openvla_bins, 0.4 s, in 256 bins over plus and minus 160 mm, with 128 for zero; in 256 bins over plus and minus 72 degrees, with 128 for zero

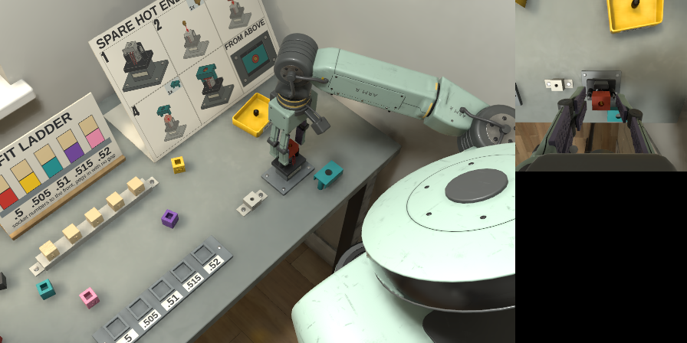R 67 -54 1269, 0 57 82, 71 -58 40, 50. Base. Camera 1919, 0 -57 -82

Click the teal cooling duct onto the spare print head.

132 117 110 128 128 128 105 128 128 128
